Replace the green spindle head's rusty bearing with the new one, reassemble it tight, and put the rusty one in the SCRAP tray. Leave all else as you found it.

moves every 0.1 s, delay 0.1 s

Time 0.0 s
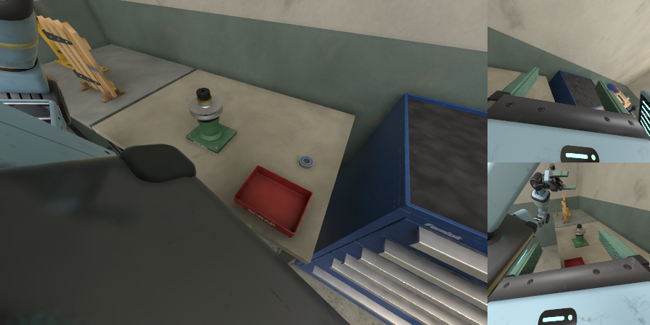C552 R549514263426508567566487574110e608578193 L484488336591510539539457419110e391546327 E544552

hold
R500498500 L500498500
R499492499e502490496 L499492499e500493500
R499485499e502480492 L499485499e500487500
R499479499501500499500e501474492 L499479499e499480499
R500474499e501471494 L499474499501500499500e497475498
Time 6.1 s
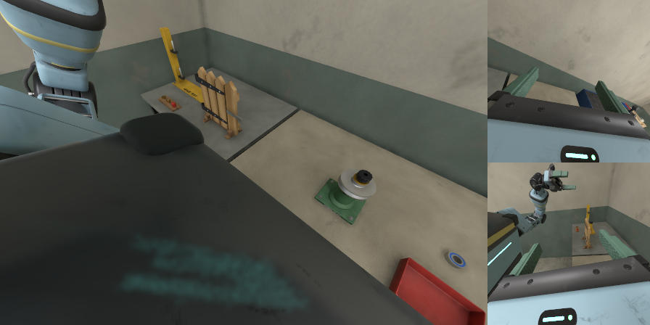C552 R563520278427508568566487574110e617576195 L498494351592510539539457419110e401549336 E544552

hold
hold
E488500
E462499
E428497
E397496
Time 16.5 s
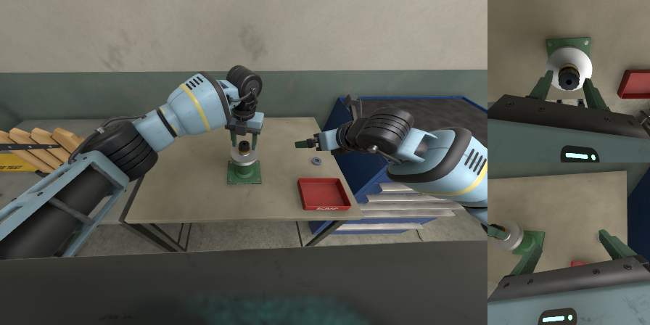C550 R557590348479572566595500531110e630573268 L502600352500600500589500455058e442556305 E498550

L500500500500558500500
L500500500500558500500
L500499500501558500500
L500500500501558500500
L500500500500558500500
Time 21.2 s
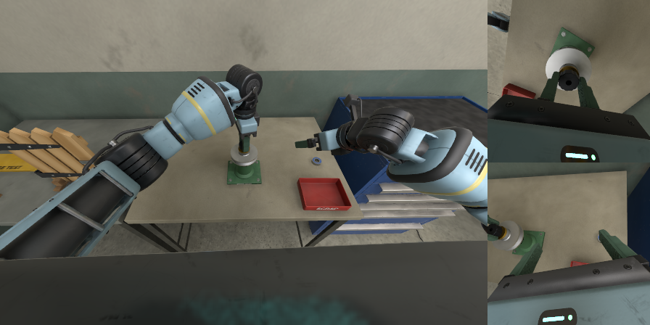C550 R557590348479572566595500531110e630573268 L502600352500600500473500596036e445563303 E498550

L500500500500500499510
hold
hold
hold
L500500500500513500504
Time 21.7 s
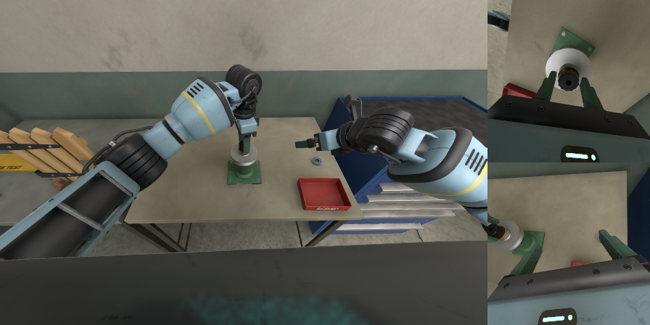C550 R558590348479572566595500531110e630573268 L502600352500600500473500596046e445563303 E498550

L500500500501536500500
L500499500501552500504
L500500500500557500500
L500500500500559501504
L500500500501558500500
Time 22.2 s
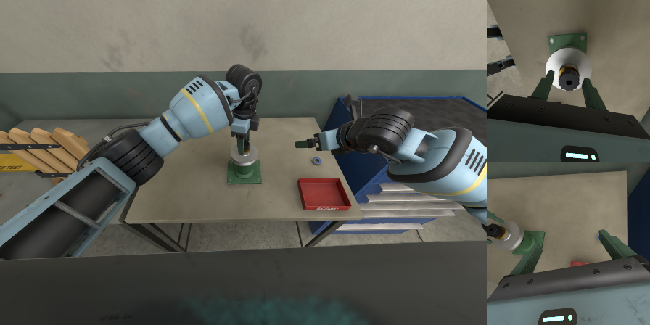C550 R558590348479572566595500531110e630573268 L502600352500600500549500587058e443559304 E498550

L500500500500558500500
L500500500500558500500
L501499500500558500500
L500500500500558500500
L500500500501558500500
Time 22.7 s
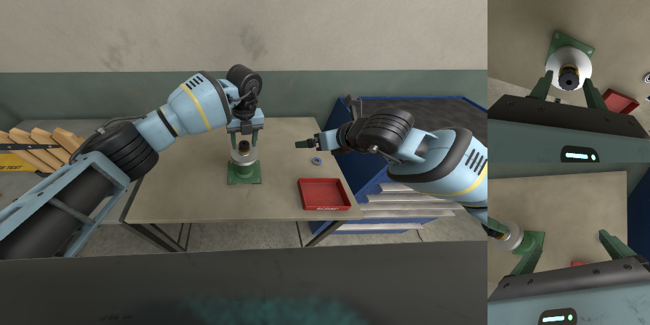C550 R558590348479572566595500531110e630573268 L502600352500600500600500496058e442556305 E498550

L500500500501558500500
L500500500500559500500
L500500500500557500500
L500500500500557500500e499499500
L500500500500558500500
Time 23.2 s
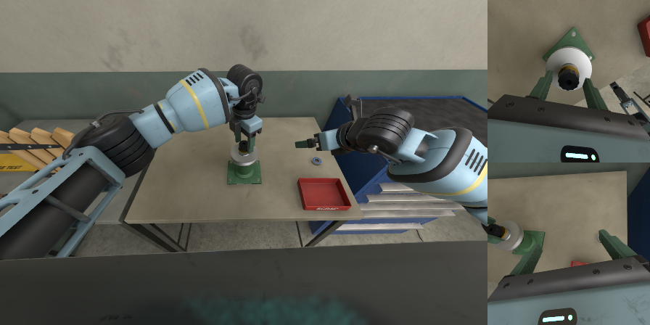C550 R557590348479572566595500531110e630573268 L502600352500600500543500410058e441553305 E498550

L500500500500558500500
L500499501501558500500
L500500500500558500500
L500500500500558500500
L500500500500558500500
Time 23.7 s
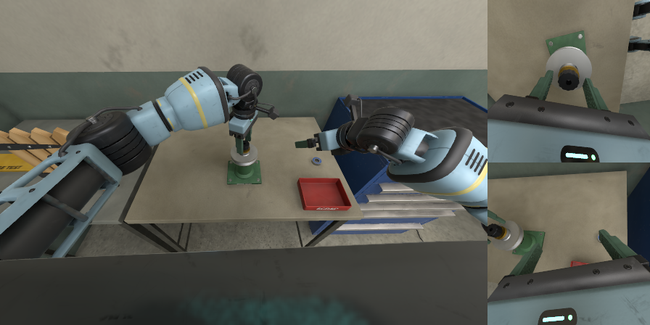C550 R557590348479572566595500531110e630573268 L502600352500600500440500420058e441551305 E498550

L500500500500558500500
L500500500501558500500
L500500500501559500500
L500500500500545500466
L500500500500521500500
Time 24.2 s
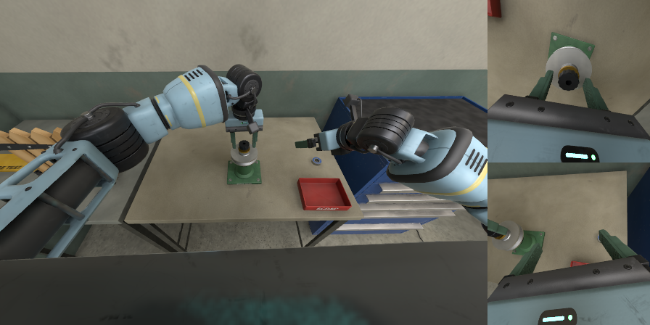C550 R558590348479572566595500531110e630573268 L502600352500600500401500514056e440549306 E498550

L500500500500506500500
hold
hold
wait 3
L500500500500476500500
L500500500500451500500
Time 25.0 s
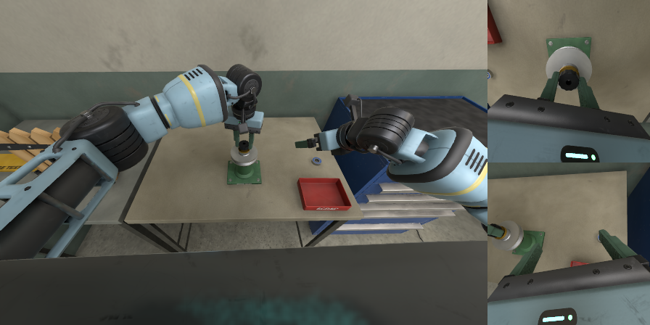C550 R558590348479572566595500531110e630573268 L502600352500600500402500521036e440549306 E498550

L500500500499442500500
L500500500499442500500e502506499
L500500500499441500500
L500500500499442500500
L500500500499442500500
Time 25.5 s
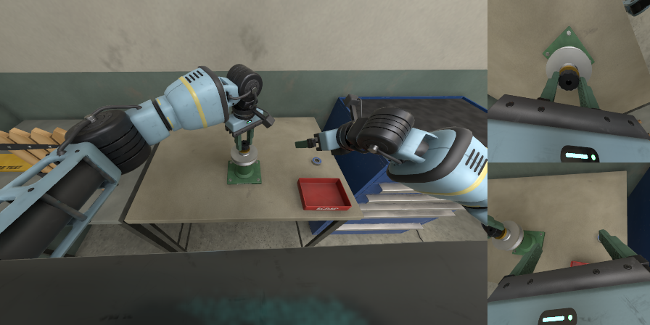C550 R558590348479572566595500531110e630573268 L502600352500600500435500424036e441551305 E498550

L500500500499442499500
L500500500499442499500
L500500500499442500500
L500500500499442500500
L500500500499442499500e501508499
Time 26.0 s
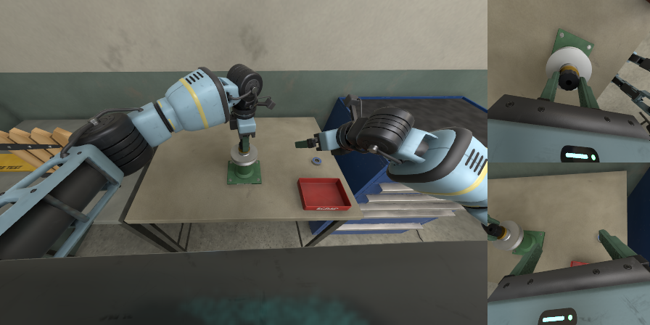C550 R558590348479572566595500531110e630573268 L502600352500600500538501407036e441553305 E498550

L500500500499442499500
L500500500499442499500
L500500500499442499500
L500500500499442499500
L500500500500442499500
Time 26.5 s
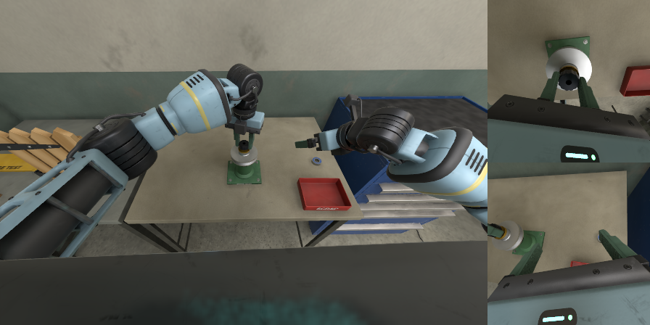C550 R557590348479572566595500531110e630573268 L502600352499600500600501491036e442556305 E498550

L500500500500442499500
L500500500500442499500e502509498
L500500500500442499500
L500500500500441499500
L500500500500442499500
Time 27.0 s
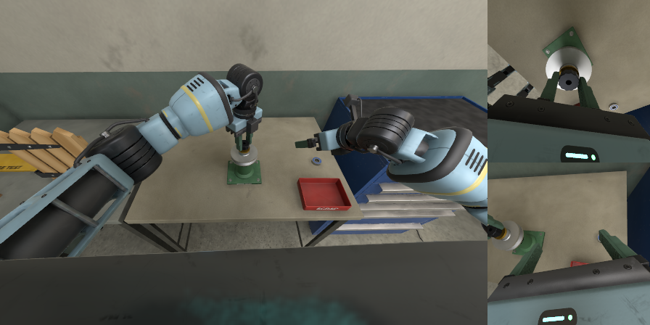C550 R558590348479572566595500531110e630573268 L502600352499600500554501584036e444560304 E498550

L500500500500442499500
L500500500500446499500
L500500500500466499500
hold
hold
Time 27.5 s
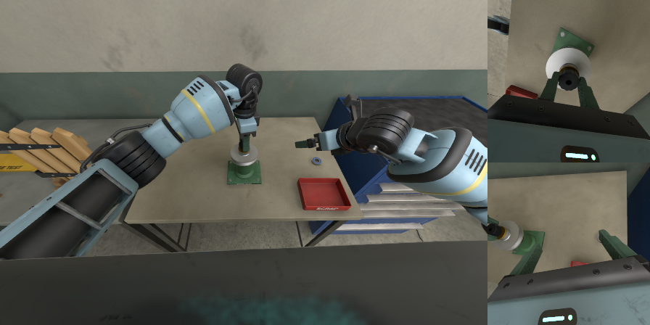C550 R557590348479572566595500531110e630573268 L502600352500600500473500596036e445562303 E498550

hold
L500500500500500500510
hold
hold
hold
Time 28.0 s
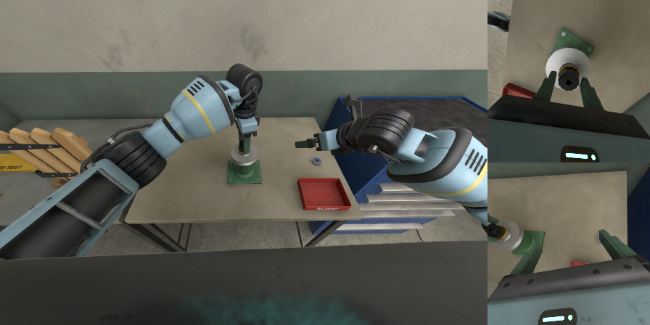C550 R557590348479572566595500531110e630573268 L502600352500600500473500596046e445562304 E498550

L500500500500513500504
L500500500500536500500
L500500500501553500504
L500500500501557500500
L500500500500558500504
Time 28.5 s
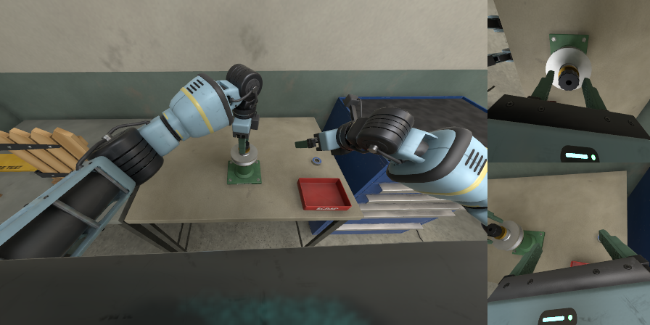C550 R557590348479572566595500531110e630573268 L502600352500600500540500592054e443559304 E498550

L500500500500558500500e499496501
L500499500500558500500
L500500500500558500500
L499500501500558500500
L500500500500558500500
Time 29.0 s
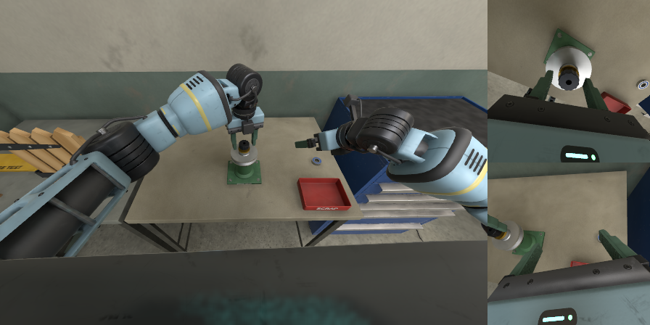C550 R558590348479572566595500531110e630573268 L502600352500600500600500508058e442556305 E498550

L500499500501558500500
L500500500501559500500
L500500500500558500500
L500500500500558500500
L500500500500558500500
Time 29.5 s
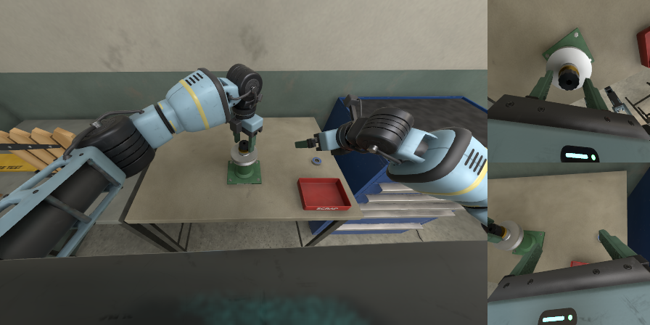C550 R557590348479572566595500531110e630573268 L502600352500600500553500415058e441553305 E498550

L500500500500558500500
L500500500500558500500
L500500500500559500500
L500500500501558500500
L500500500501558500500
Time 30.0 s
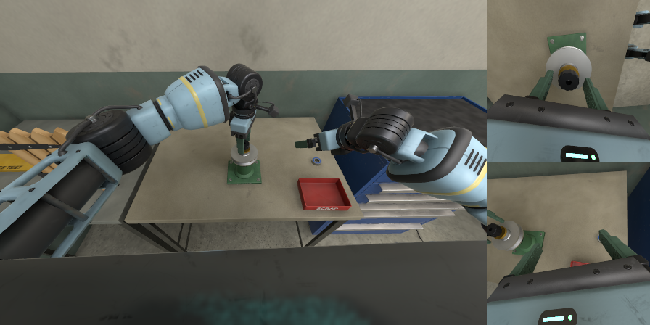C550 R557590348479572566595500531110e630573268 L502600352500600500449500414058e441551306 E498550

L500500500500558500500e500500500
L500500500500558500500
L500500500500558500500
L500499500500557500500
L500500500500544500466
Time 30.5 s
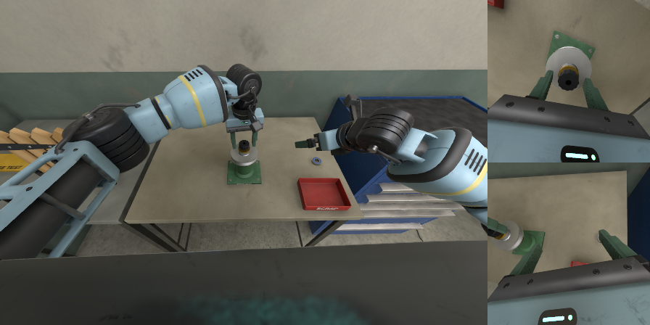C550 R557590348479572566595500531110e630573268 L502600352500600500400500506058e440550306 E498550

L500500500500522500500
hold
L500500500
hold
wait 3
L500500500500476500500
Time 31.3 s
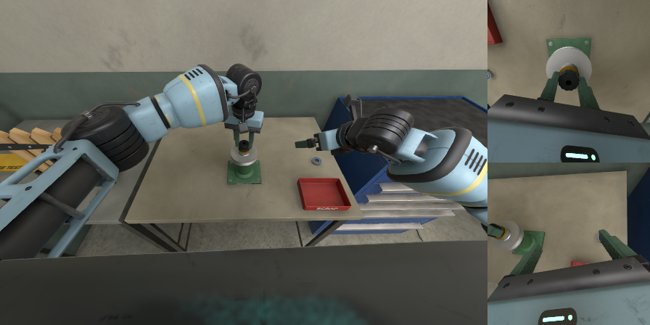C550 R557590348479572566595500531110e630573268 L502600352500600500403500525036e440549306 E498550

L500500500500452500500
L500500500500443500500
L500500500500442500500
L500500500500442500500
L500500500499442500500e502506499
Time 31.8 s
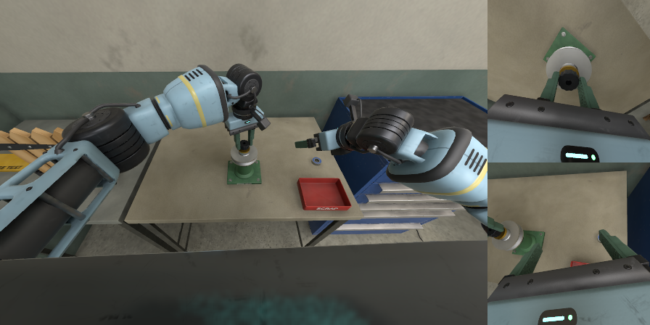C550 R557590348479572566595500531110e630573268 L502600352500600500420500440036e440550306 E498550

L499500500499442500500
L499500500499442500500
L499500500499442500500
L499500500499441500500
L499500500499441499500
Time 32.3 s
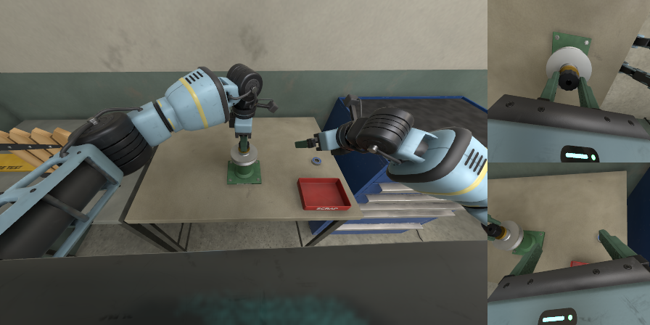C550 R557590348479572566595500531110e630573268 L502600352499600501516501401036e441553305 E498550

L499500500499442499500
L499500500499442499500
L500500500499442499500e502508499
L500500500499441499500
L500500500499441499500
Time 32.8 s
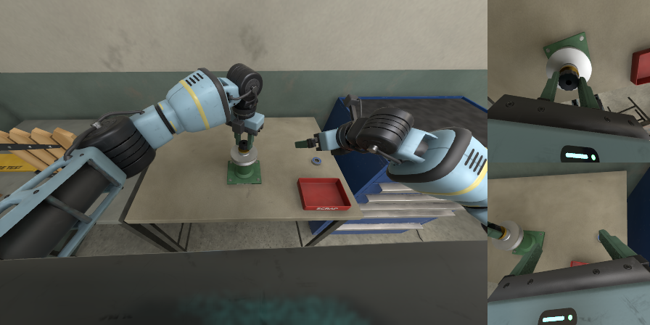C550 R557590348479572566595500531110e630573268 L502600352499600500595501469036e442555305 E498550

L500500500499442499500
L500500500500442499500
L500500500500441499500
L500500500500441499500
L500500500500442499500e502510498
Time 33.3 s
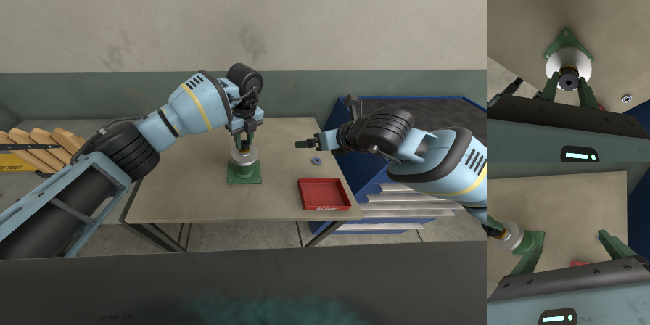C550 R557590348479572566595500531110e630573268 L502599352499600500571501570036e443558304 E498550

L500500500500442499500
L500500500500442499500
L500500500500445499500
L500500500500466499500
L500500500500488499500
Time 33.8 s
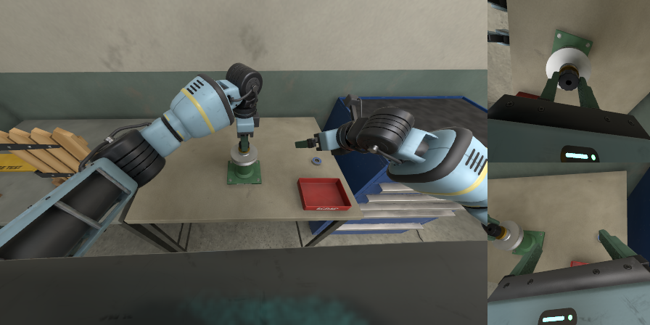C550 R557590348479572566595500531110e630573268 L502599352500600500477500597036e445562304 E498550

hold
hold
L500500500500500500510
hold
hold
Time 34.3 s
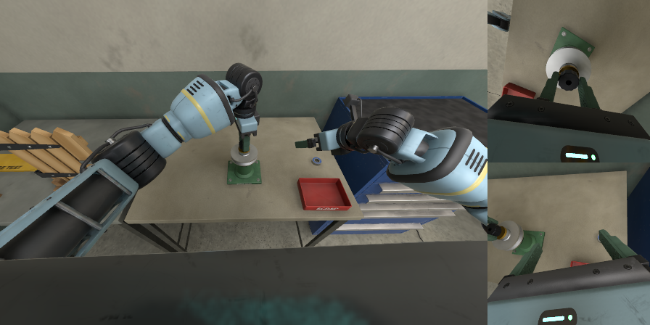C550 R558590348479572566595500531110e630573268 L502599352500600500473500596046e445562304 E498550

hold
L500500500500504499504
L500500500500524500500
L500500500501546500504
L500500500501555500500
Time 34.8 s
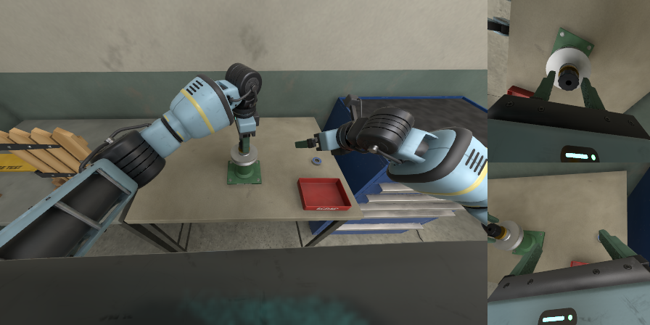C550 R558590348479572566595500531110e630573268 L502599352500600500497500600054e444560304 E498550

L500500500500557500504
L500500500500557500500
L500500500500557500500
L500500500500557500500
L500500500501557500500
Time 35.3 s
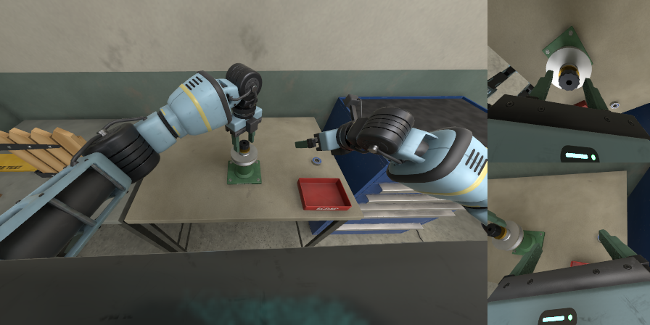C550 R558590348479572566595500531110e630573268 L502599352500600499586500551058e442557305 E498550

L500500500501557500500
L500499500500557500500
L500500501500557500500
L500500500500557500500e500498500
L500500500501557500500
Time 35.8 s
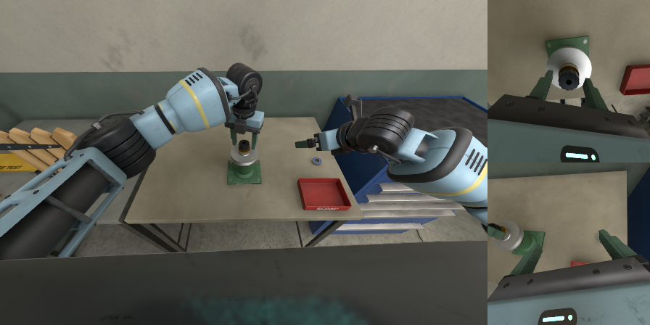C550 R557590348479572566595500531110e630573268 L502599352500600500586500449058e442554305 E498550

L500500500501558500500
L500500500500557500500
L500500500500557500500
L500500500500557500500
L500500500500558500500
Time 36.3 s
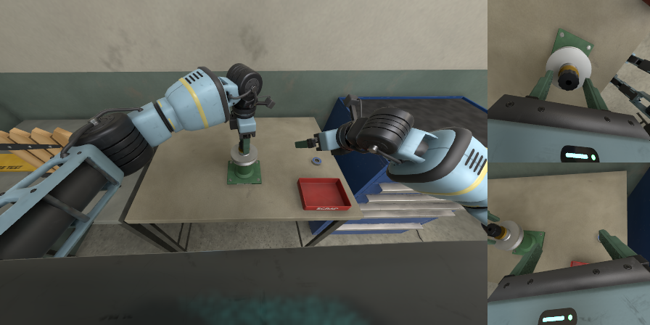C550 R558590348479572566595500531110e630573268 L502600352500600500497500400058e441552305 E498550

L500500500501558500500
L500500500501557500500
L500500500500557500500
L500499500500553500466
L500500500500534500500
